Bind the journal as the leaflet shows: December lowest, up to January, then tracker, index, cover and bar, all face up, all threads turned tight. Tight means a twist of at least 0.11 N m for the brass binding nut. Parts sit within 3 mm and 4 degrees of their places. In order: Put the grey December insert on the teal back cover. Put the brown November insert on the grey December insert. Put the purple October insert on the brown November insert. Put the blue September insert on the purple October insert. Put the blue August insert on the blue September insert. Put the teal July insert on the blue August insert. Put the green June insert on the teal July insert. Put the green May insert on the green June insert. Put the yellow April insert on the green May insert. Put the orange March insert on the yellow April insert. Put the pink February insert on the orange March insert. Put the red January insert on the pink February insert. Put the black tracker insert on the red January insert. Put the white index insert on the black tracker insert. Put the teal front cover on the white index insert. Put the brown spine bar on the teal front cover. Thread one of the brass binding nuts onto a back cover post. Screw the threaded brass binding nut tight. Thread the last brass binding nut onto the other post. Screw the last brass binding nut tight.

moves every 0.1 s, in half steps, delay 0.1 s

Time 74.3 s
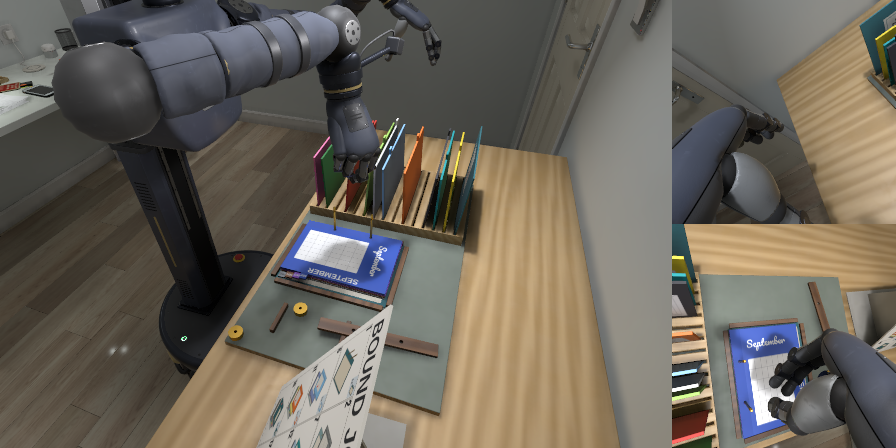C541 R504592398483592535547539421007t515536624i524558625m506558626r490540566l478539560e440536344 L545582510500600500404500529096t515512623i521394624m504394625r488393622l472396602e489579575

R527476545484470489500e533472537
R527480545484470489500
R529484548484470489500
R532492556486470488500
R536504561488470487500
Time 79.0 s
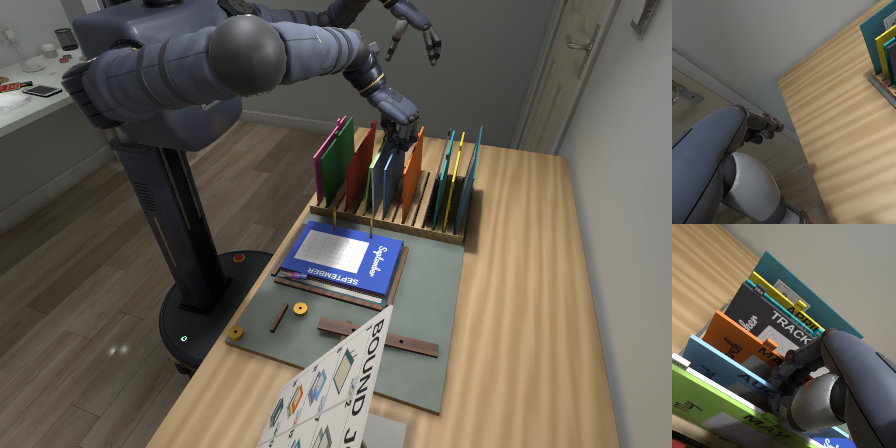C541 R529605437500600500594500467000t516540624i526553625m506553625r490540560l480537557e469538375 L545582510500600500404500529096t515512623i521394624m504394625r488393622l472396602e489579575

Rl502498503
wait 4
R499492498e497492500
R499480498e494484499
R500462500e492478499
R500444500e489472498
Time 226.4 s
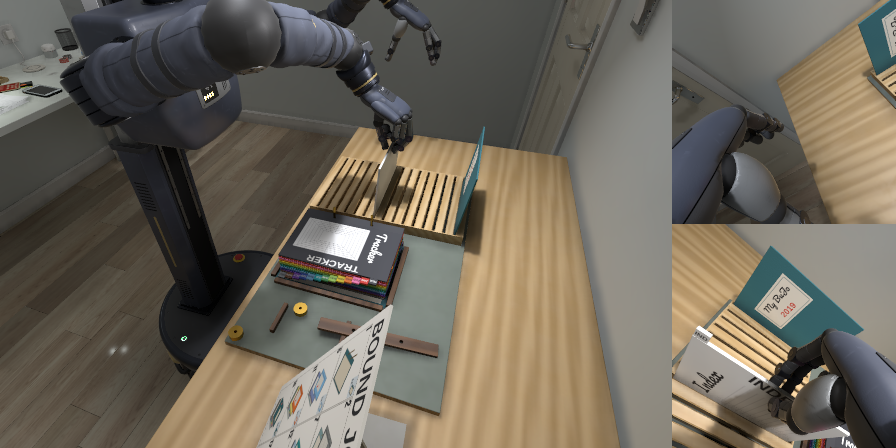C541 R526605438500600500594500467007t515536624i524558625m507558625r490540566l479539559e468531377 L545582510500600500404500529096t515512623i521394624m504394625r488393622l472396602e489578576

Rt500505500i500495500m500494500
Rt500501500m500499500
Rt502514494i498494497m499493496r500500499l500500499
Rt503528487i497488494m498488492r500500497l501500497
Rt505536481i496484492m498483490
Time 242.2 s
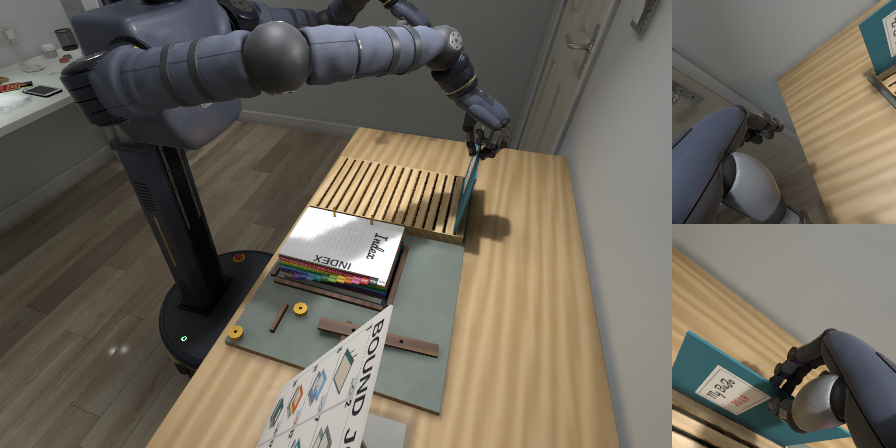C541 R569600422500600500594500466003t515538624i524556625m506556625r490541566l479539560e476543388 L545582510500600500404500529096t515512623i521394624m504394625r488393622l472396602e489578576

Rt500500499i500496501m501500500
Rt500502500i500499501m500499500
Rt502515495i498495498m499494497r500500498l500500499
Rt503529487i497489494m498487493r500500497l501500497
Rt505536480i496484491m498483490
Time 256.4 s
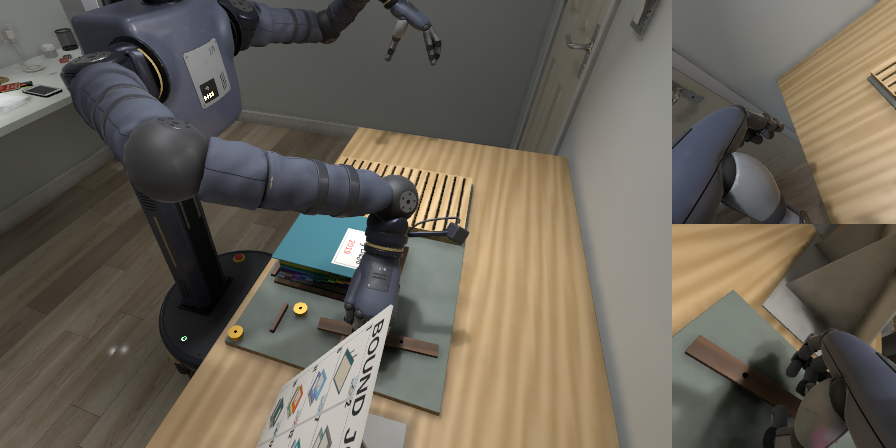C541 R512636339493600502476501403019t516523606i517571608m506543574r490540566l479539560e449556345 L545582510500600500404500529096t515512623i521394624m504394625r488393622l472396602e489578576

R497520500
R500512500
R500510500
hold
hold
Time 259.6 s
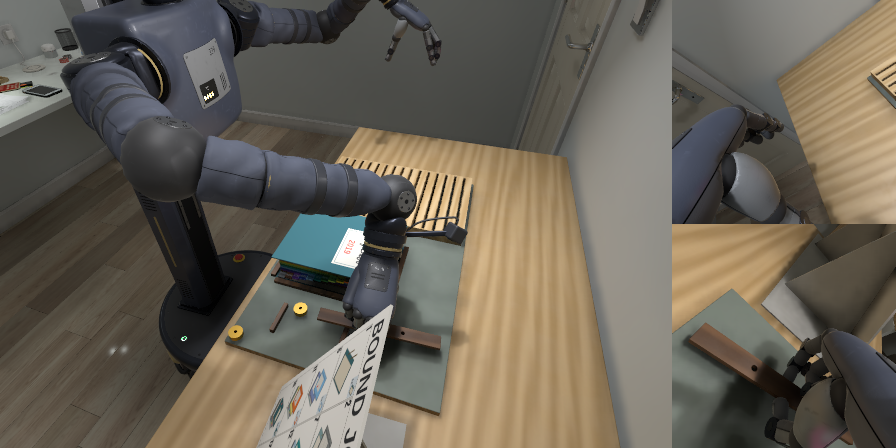C541 R511634339493600502476501403008t518530606i518562609m506544563r490542556l478542551e448555344 L545582510500600500404500529096t515512623i521394624m504394625r488393622l472396602e489578575

R500440503499500496500e489466496
R496442515498502494500
R494450532497504492500
R492464552497504492500
R489478568499504496500
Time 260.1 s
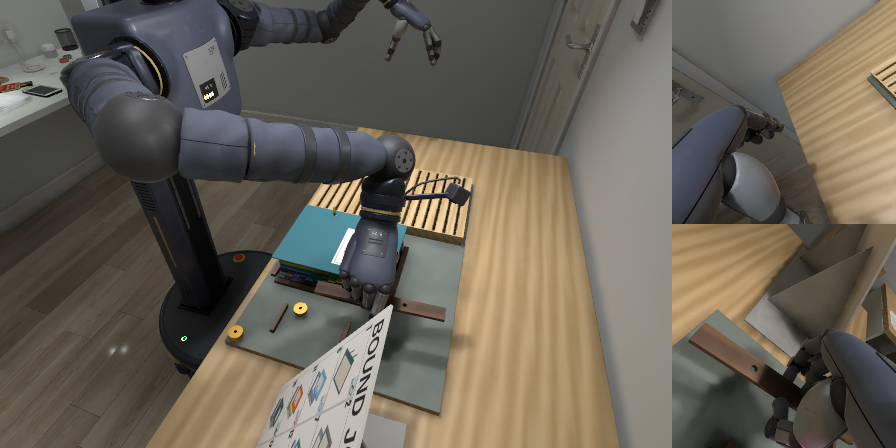C541 R511619343498600501475500403008t518530606i518562609m506544563r490542556l478542551e445548343 L545582510500600500404500529096t515512623i521394624m504394625r488393622l472396602e489578576

R489490578
R490496583500502500500e527490522
R489500584501504502500
R489500584
R490500586501502502500e535492533
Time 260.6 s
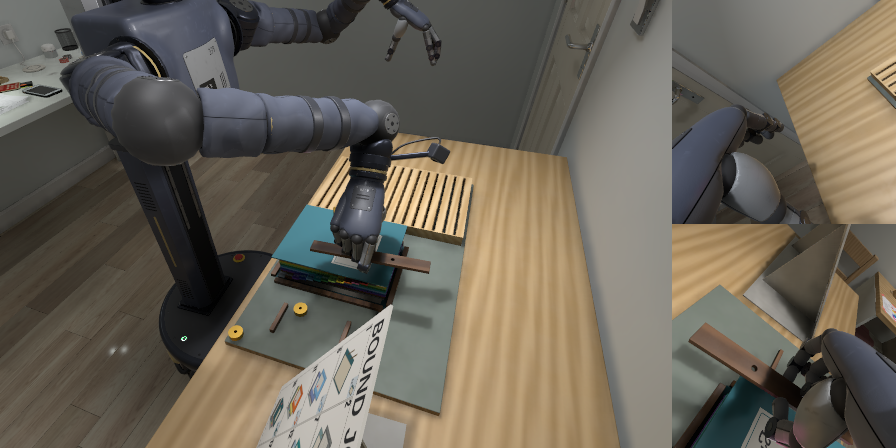C541 R508616363500600500472500404008t518530606i518562609m506544563r490542556l478542551e450545348 L545582510500600500404500529096t515512623i521394624m504394625r488393622l472396602e489578576

R490500586500502500500e536476541
R489500584500502500500e538472547
R489500584500502500500e538474549
R489502581501504502500e536480551
R488506574501504502500e533480553
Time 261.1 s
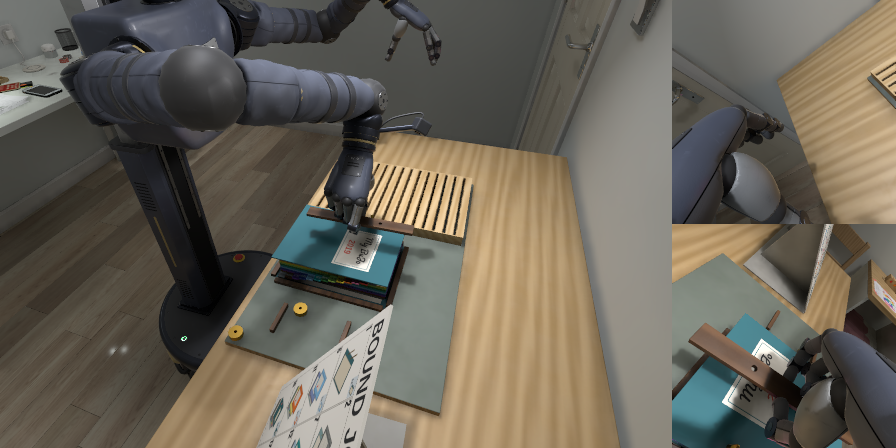C541 R505616386500600500470500405008t518530606i518562609m506544563r490542556l478542551e460540359 L545582510500600500404500529096t515512623i521394624m504394625r488393622l472396602e489578576

R492508559502504499500e526480548
R495508539502504499500
R496508521
hold
R500500500
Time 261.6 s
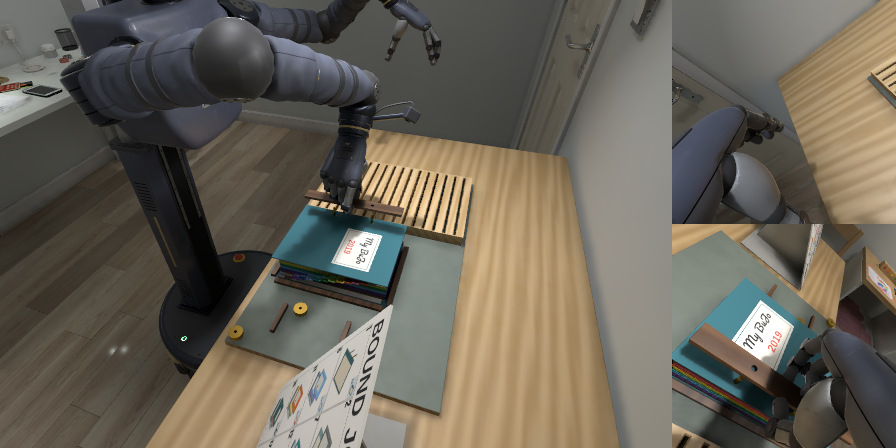C541 R503618400500600500467500406008t518530606i518562609m506544563r490542556l478542551e466538369 L545582510500600500404500529096t515512623i521394624m504394625r488393622l472396602e489578576

hold
hold
R500502500498500501500
R500506500497500502500
R502512499497500502500
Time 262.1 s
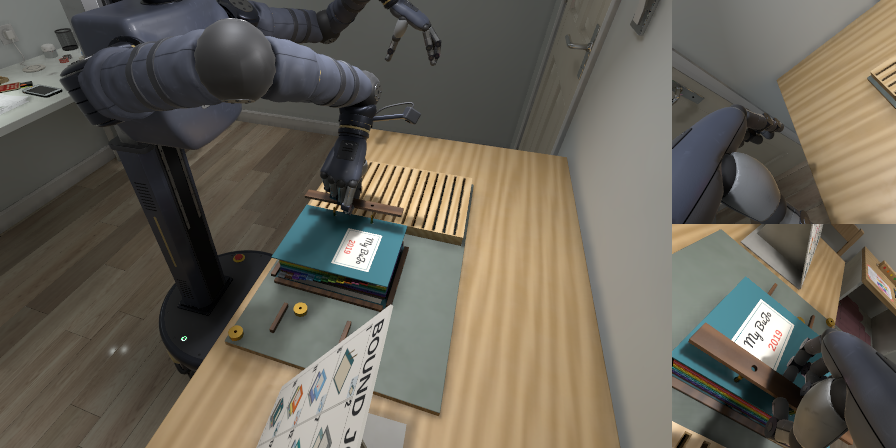C541 R503619400500600500467500406008t518530606i518562609m506544563r490542556l478542551e467538369 L545582510500600500404500529096t515512623i521394624m504394625r488393622l472396602e489578576

R502514499497500502500
R500516500
R500516500
R500516500
R500516500
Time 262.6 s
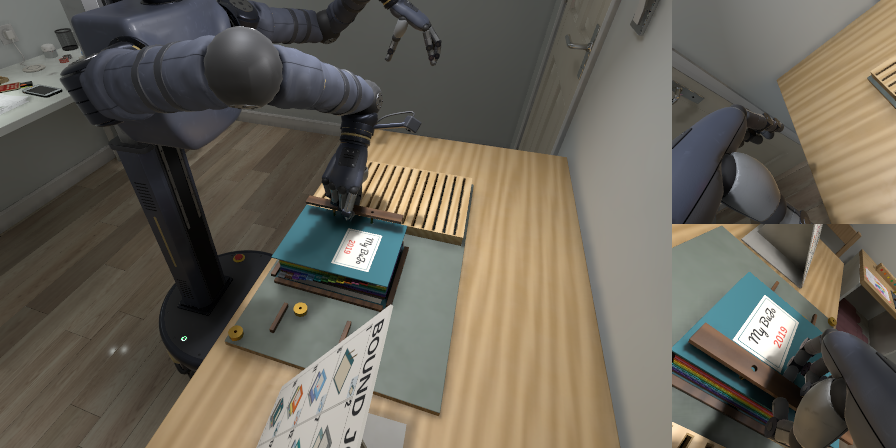C541 R503623400498600498467497406008t518530606i518562609m506544563r490542556l478542551e468540371 L545582510500600500404500529096t515512623i521394624m504394625r488393622l472396602e489578576

R499518498
R499518498
R500514500
R500510500
hold
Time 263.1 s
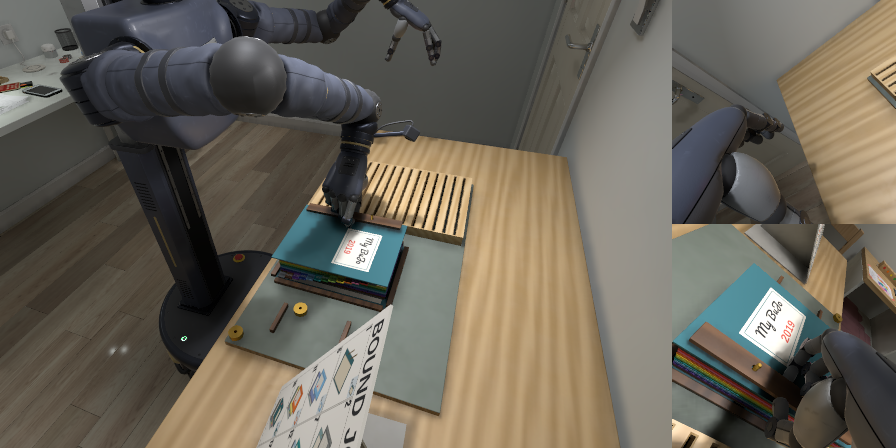C541 R503627400498600498467497406008t518530606i518562608m506544563r490542556l478542551e469543371 L545582510500600500404500529096t515512623i521394624m504394625r488393622l472396602e489578576

hold
hold
Rt499501499i500497498
Rt499500500i500499500
Rt500498500i500501500
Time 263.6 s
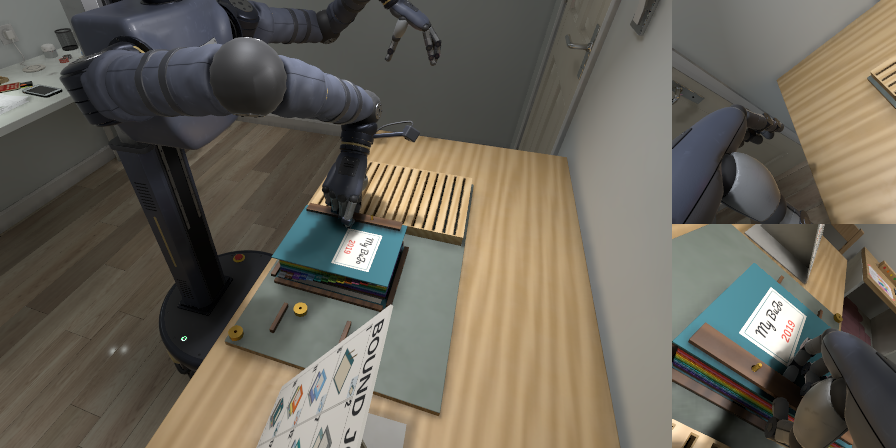C541 R503627400498600498467497406008t518530606i518562608m506544563r490542556l478542551e469543371 L545582510500600500404500529096t515512623i521394624m504394625r488393622l472396602e489578576

Rt500497500i500503500
Rt500496500i500504500
Rt500492501i499509500m500499503r500499502l500499501
Rt499491500i499511500m500500506r500497503l501497503
Ri498510500m500500506r500499506l500499504
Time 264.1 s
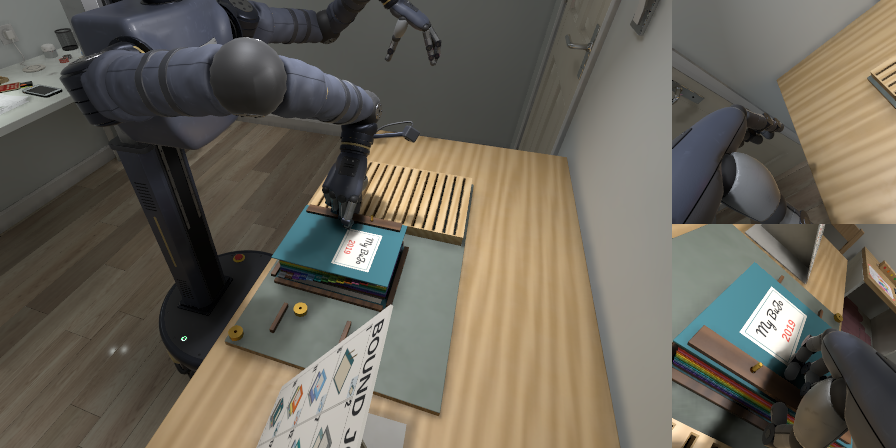C541 R503627400498600498467497406018t518523607i518568607m506544565r490541557l478541551e469543371 L545582510500600500404500529096t515512623i521394624m504394625r488393622l472396602e489578576

Rt499499500i498507501m500500506l500499503
Rm500499505r500499503l500501504
Rt500502500r500500502l501499504
Ri499501501m500500502r500500502l501499504
Rr500500502
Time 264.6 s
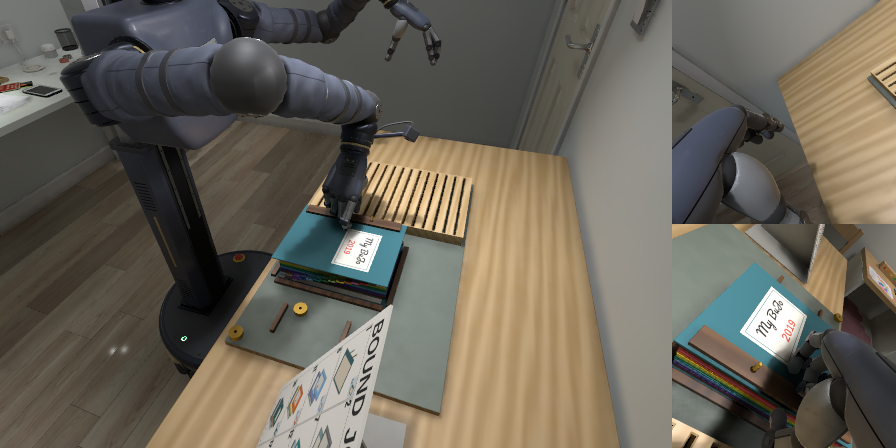C541 R503627400498600498467497406024t517521607i516576607m506543573r491540563l479539558e469543371 L545582510500600500404500529096t515512623i521394624m504394625r488393622l472396602e489578576

Ri500500501r500500502
Ri500499501
R500500500
R500494500i500499501
R500482500
R500464500i500498500
R498448501
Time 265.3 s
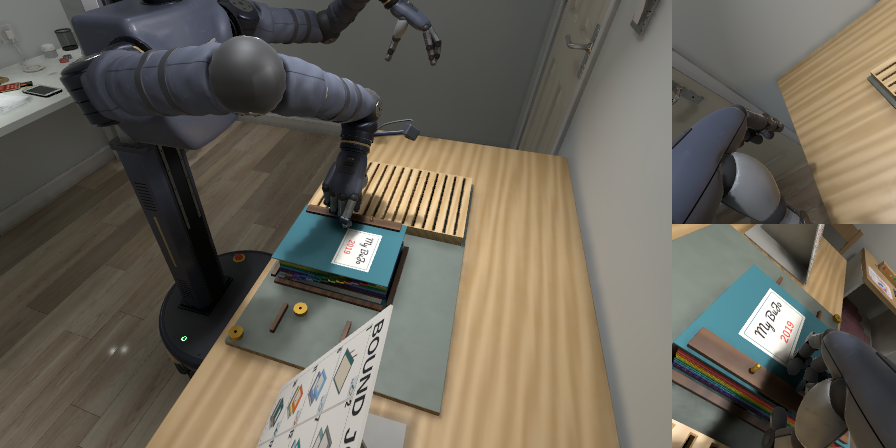C541 R503626400498600498467497406023t517521606i516574608m506543574r491540565l479539559e469542371 L545582510500600500404500529096t515512623i521394624m504394625r488393622l472396602e489578576

R498440501e487456502
R500442500e486444511
R500450500e487450512
R500464500e492470506
R500482500
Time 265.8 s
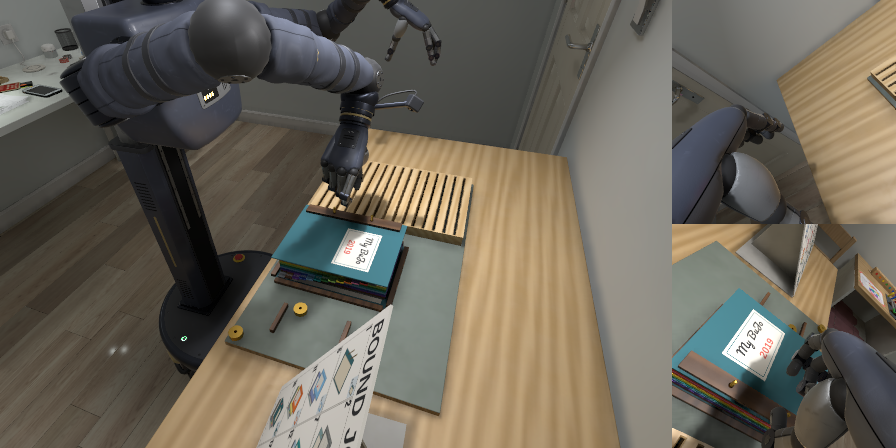C541 R503612400499600498467498406022t517521606i516573608m506543574r491540565l479539559e465531372 L545582510500600500404500529096t515512623i521394624m504394625r488393622l472396602e489578575

R500494500
hold
hold
hold
Rt500498503i500503505m500500504
Rt502490513i501514514m499502521
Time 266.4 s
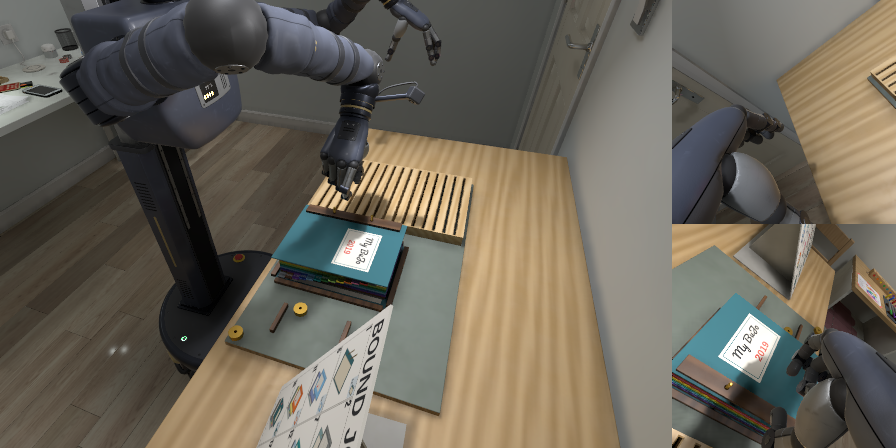C541 R503609400498600498467497406022t517521606i516573608m506543574r491540565l479539559e465529372 L545582510500600500404500529096t515512623i521394624m504394625r488393622l472396602e489578576

Rt500478517i504525516m498523542
Rt499471512i506527509m500555544
Rt498477504i505514503m501553528
Ri504504500m502538508
Rt499496499i502502499m501517500
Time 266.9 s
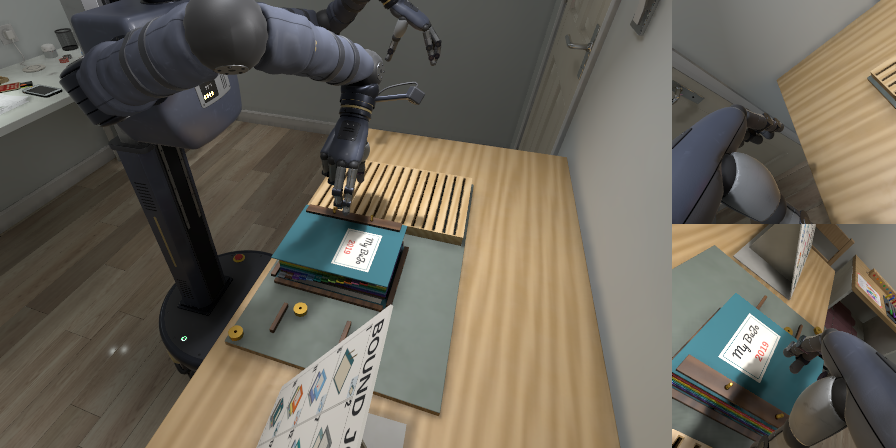C541 R503609400498600498467497406094t516490624i522604625m506595625r491540565l479539559e465529372 L545582510500600500404500529096t515512623i521394624m504394625r488393622l472396602e489578576

hold
Rm500504500
hold
hold
R498500494500490500500t499509501i501499499m500495500
R494504485502480499500t499517501i501491499m500488500
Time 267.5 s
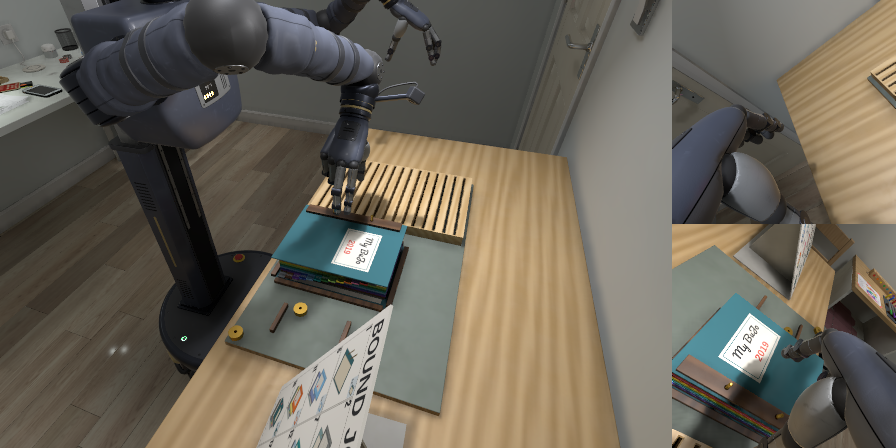C541 R503609400498600498467497406096t516488623i523601626m506606625r491540565l479539559e465529372 L545582510500600500404500529096t515512623i521394624m504394625r488393622l472396602e489578576

R483510465503470498500t500516501i500492499m500488500
R472514446503464498500t500513500i500494498m500488500
R464512429503464500500t500514500i500491499m500488500
R458506419501468502500t500514500i500487500m500488500e427492427
R455502414500470500500t500506500i500487500m500488500e414494427
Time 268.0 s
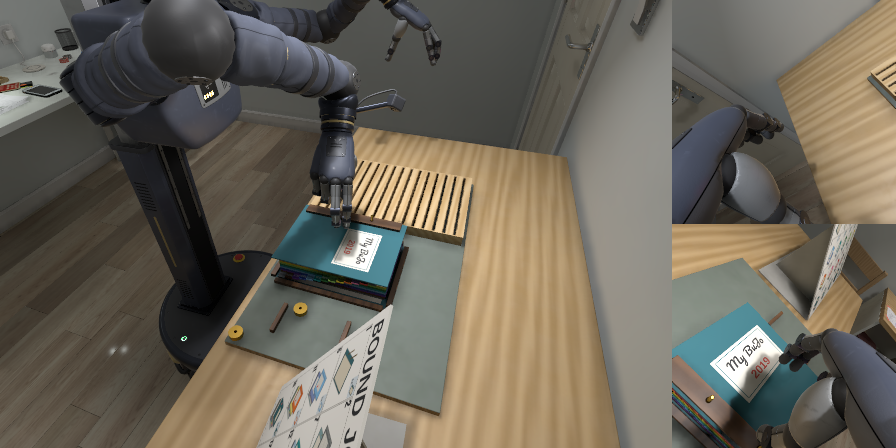C541 R498611389499600500493500400065t515510624i524590625m506589625r491540565l479539559e455529359 L545582510500600500404500529096t515512623i521394624m504394625r488393622l472396602e489578576

R455500414500472500500t500503500i500493500m500489500e404514420
R456500413500474500500t500502500i500495500m500495500e396538416
R457506414500474500500i500496500m500496500e388560419
R459518420500472500500i500499500e388574432
R464532429499470498500t501513498i499494499m500492498r499501499l500501498e388580445
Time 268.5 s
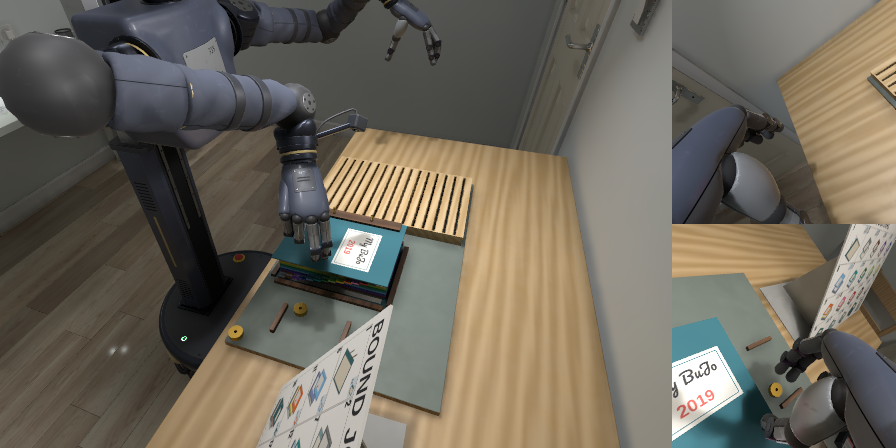C541 R486612366499600500520501402042t515518624i524575625m506576625r491540565l479539559e428535338 L545582510500600500404500529096t515512623i521394624m504394625r488393622l472396602e489578576

R473550448499468498500t500504500i500498500m500498500r499500500l500501500e411578465
R482564466498470501500t500498500i500500501m500501500r500500501l500500501e436568478
R491556482498478501500i501502501m500504501
R497538492500486500500
R499516498
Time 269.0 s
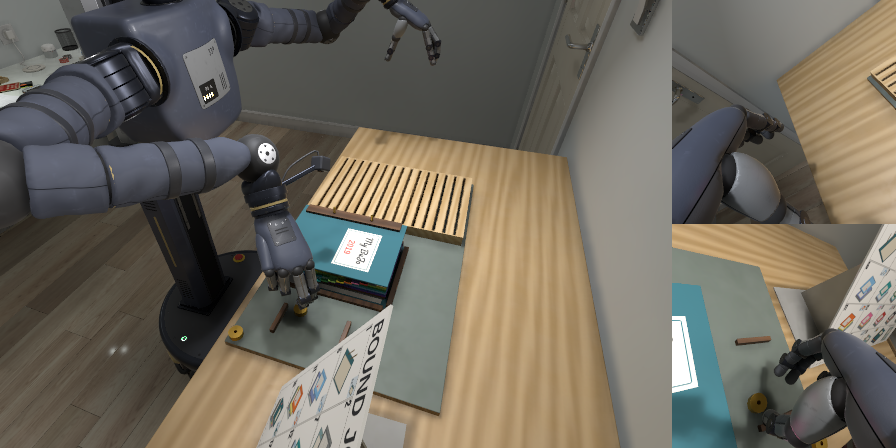C541 R480624354499600500543500410036t515522624i523573626m506573625r490540566l479539560e408553329 L545582510500600500404500529096t515512623i521394624m504394625r488393622l472396602e489578575

R498504501499498498500
hold
hold
R500508500
R500516500502500499500
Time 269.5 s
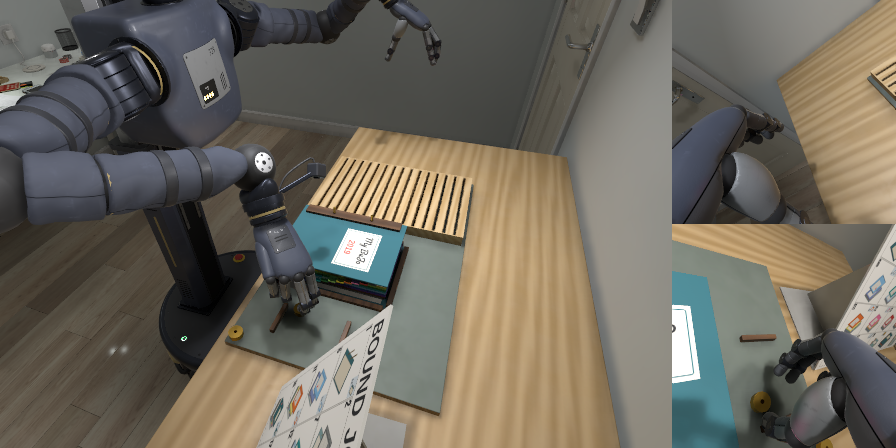C541 R479627354500600499548500412039t515519624i524574626m506574625r490540566l479539560e407554329 L545582510500600500404500529096t515512623i521394624m504394625r488393622l472396602e489578575

R500526500e502518499
R498534501e504526499
R498536501e511516502
R501530502e510508500
R501520502
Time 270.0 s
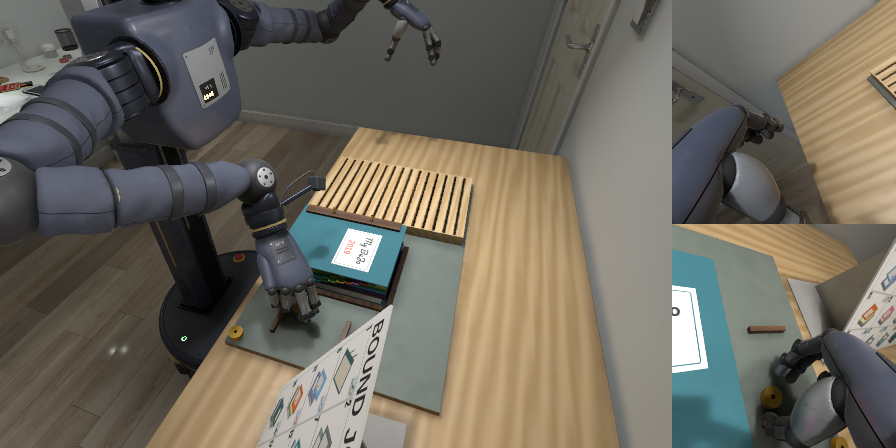C541 R479634354500600500548500412039t515519624i524574626m506574625r490540566l479539560e408558329 L545582510500600500404500529096t515512623i521394624m504394625r488393622l472396602e489578576

R500512500
hold
R497502500
hold
hold
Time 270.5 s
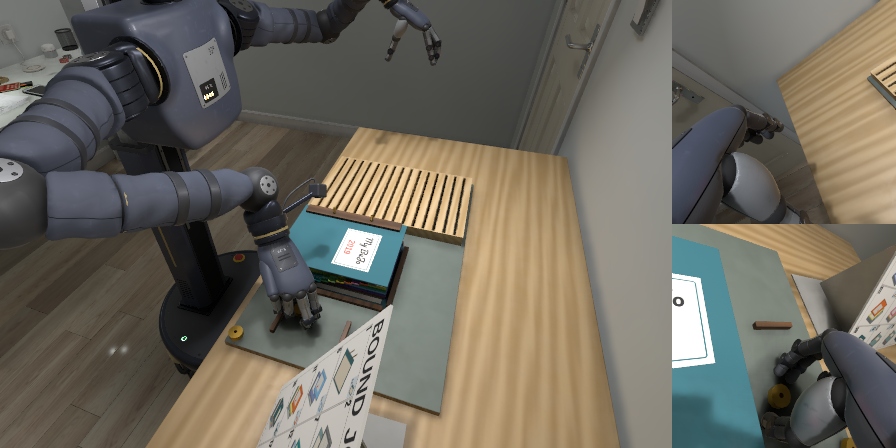C541 R480637354500600500548500412039t515519624i524574626m506574625r490540566l479539560e409559329 L545582510500600500404500529096t515512623i521394624m504394625r488393622l472396602e489578576

Rt500504500i500495500m500496500
Rt500512500i500487500m500488500
Rm500488500
Rt500510500i500493499m500495500
Rt500500501i499497499m500496500
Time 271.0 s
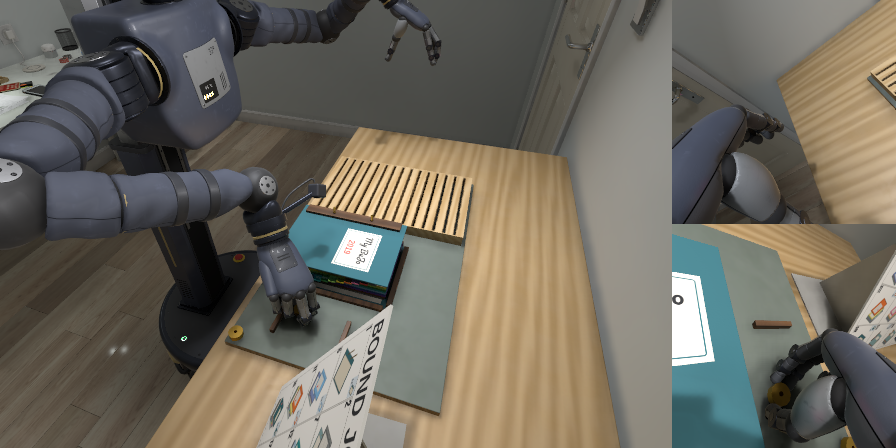C541 R479637354500600500548500412020t515529624i524563626m506564626r490540566l479539560e409559329 L545582510500600500404500529096t515512623i521394624m504394625r488393622l472396602e489578576

Rt501511497i498492498m500494498r500500499l500500499
Rt503524490i497486495m499487494r500500497l501500497
Rt504533485i497483493m499485492
Rt503529488i498484494m499486493r500500497l501501497
Rt502525490i499487496m500486494r500500497l501500497
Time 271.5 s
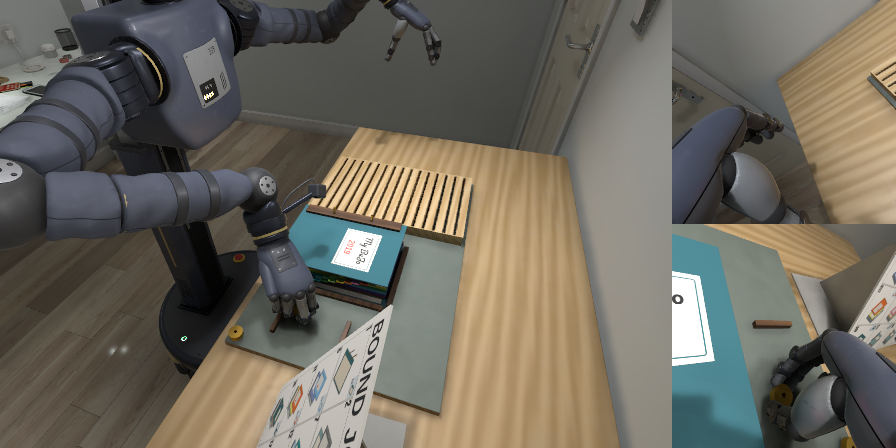C541 R479638354500600500548500412014t516532623i523560625m506563625r490540563l479539557e409559329 L545582510500600500404500529096t515512623i521394624m504394625r488393622l472396602e489578576

Rt501520493i499489497m500487495r500500497
Ri498492498r500500497l500500498
Rt501517494i498494498m500488495r500500497l500500498
R500498500t500513496i498495498m500491496l500500498
R500494500t500511497i499496499m500492497r499501498l500501498
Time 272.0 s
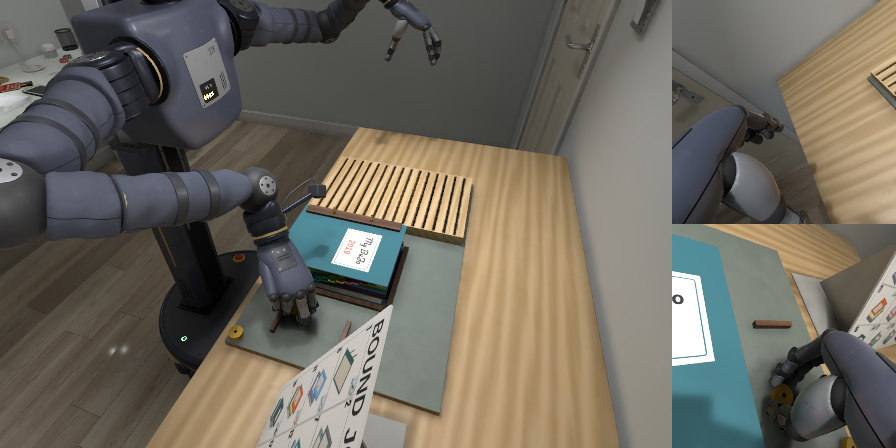C541 R479637354500600500548500412014t516532623i524558625m506563626r491540559l479539553e409559329 L545582510500600500404500529096t515512623i521394624m504394625r488393622l472396602e489578576

R500488500t500510497m500491496
R500470500t500510497i499496499l500501499
R500452500m500492497r500501499l500501499
R500436500t500511497
R501430502500494500500t500512496m500491496r500501499l500501499
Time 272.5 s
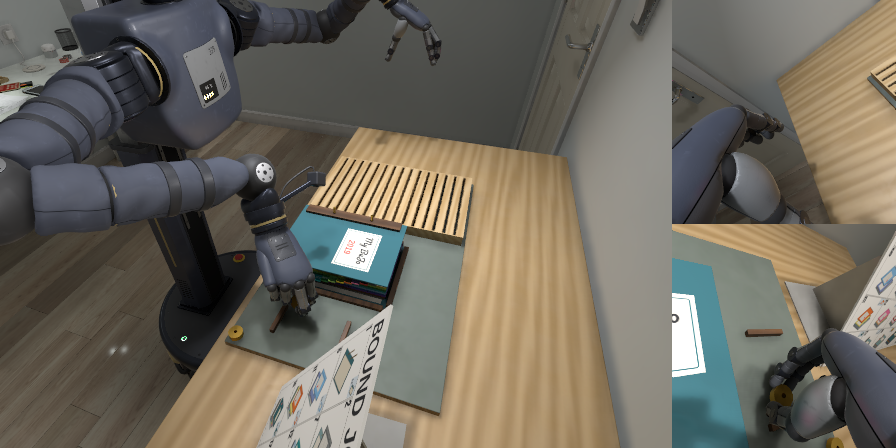C541 R479630354500600500548500412015t515531624i524558625m506563625r490541557l478541552e407557329 L545582510500600500404500529096t515512623i521394624m504394625r488393622l472396602e489578576

R502438503500476500500t500513496r500502499
R502456503500458500500
R502476503500442500500t500516495i499494498m500490496
R505488506500430500500t500514496i499495498
R506494508500424500500t500515496i498494498
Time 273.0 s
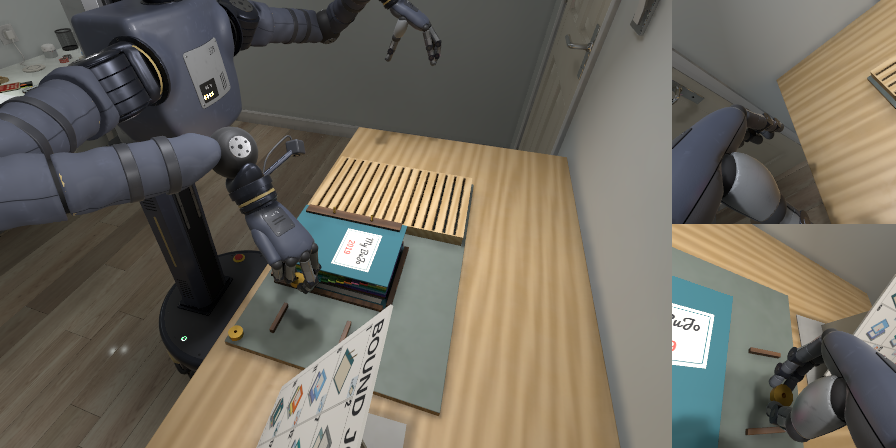C541 R480618355500600500575500434014t515531624i524558625m506563625r490543556l478542551e395557328 L545582510500600500404500529096t515512623i521394624m504394625r488393622l472396602e489578576

R506494508502424499500t501517494m500489495
R510492510502424499500t501520493i498493497m500488494
R512490516500422500500t502520493
R519486521500422500500
R523484527502424499500t502520493m499487495
